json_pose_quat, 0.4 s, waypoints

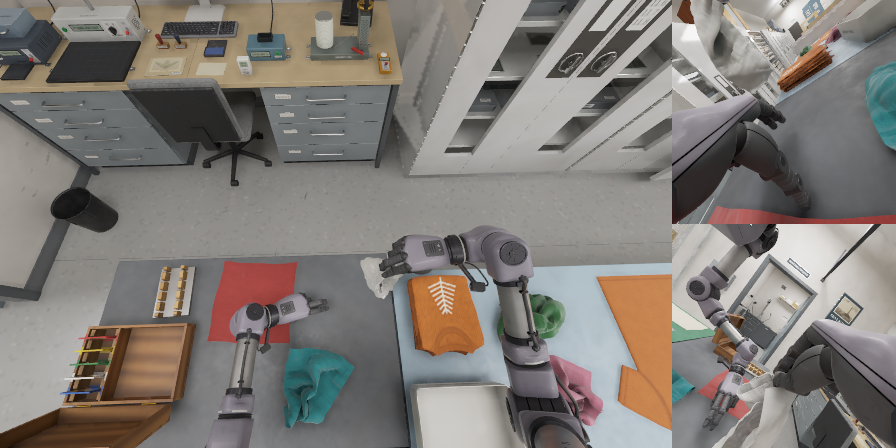R 362 -126 1144, -6 64 -77, -6 76 64, 0, tips 14 37 125, 21 49 125, 5 51 126, -12 43 56, -28 40 51. L 313 82 830, 11 -33 -94, -28 89 -35, 96, tips 15 13 122, 26 -105 124, 5 -106 126, -11 -40 66, -27 -38 59. Base. Camera 220 -2 1737, 41 -1 -91, -3 -100 0
{"right": {"position": [0.362, -0.126, 1.144], "rotation": [0.016, 0.040, -0.939, -0.341], "gripper": 0.000, "thumb": [0.014, 0.037, 0.125], "index": [0.021, 0.049, 0.125], "middle": [0.005, 0.051, 0.126], "ring": [-0.012, 0.043, 0.056], "little": [-0.028, 0.040, 0.051]}, "left": {"position": [0.313, 0.082, 0.830], "rotation": [0.030, -0.150, 0.973, -0.175], "gripper": 0.096, "thumb": [0.015, 0.013, 0.122], "index": [0.026, -0.105, 0.124], "middle": [0.005, -0.106, 0.126], "ring": [-0.011, -0.040, 0.066], "little": [-0.027, -0.038, 0.059]}, "base": [0.000, 0.000, 0.000]}

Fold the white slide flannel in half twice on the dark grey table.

{"right": {"position": [0.363, -0.123, 1.146], "rotation": [0.013, 0.032, -0.940, -0.341], "thumb": [0.018, 0.067, 0.113], "index": [0.020, 0.035, 0.120], "middle": [0.005, 0.036, 0.118], "ring": [-0.012, 0.044, 0.056], "little": [-0.027, 0.040, 0.051]}, "left": {"position": [0.312, 0.083, 0.833], "rotation": [0.030, -0.150, 0.972, -0.179], "thumb": [0.015, 0.007, 0.124], "index": [0.025, -0.097, 0.126], "middle": [0.005, -0.103, 0.126]}}
